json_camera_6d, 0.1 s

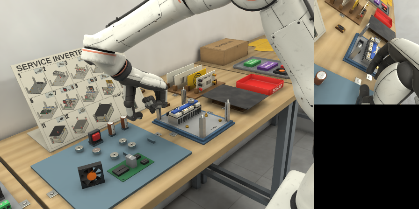R -33 38 974, 9 90 44, 78 -34 53, 16, tips 24 40 155, 24 93 157, 9 62 105, -14 57 94, -30 56 84. Base. Camera 512, -7 -90 -42
{"arm": {"position": [-0.033, 0.038, 0.974], "rotation": [-0.620, -0.291, 0.729, 0.779, -0.337, 0.529], "gripper": 0.016, "thumb": [0.024, 0.040, 0.155], "index": [0.024, 0.093, 0.157], "middle": [0.009, 0.062, 0.105], "ring": [-0.014, 0.057, 0.094], "little": [-0.030, 0.056, 0.084]}, "base": [0.000, 0.000, 0.000]}

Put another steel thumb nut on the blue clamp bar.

{"arm": {"position": [-0.079, 0.063, 0.946], "rotation": [-0.647, -0.280, 0.709, 0.758, -0.337, 0.559], "gripper": 0.017, "thumb": [0.023, 0.039, 0.155], "index": [0.024, 0.093, 0.157], "middle": [0.009, 0.062, 0.105], "ring": [-0.014, 0.057, 0.094], "little": [-0.030, 0.055, 0.084]}, "base": [0.000, 0.000, 0.000]}
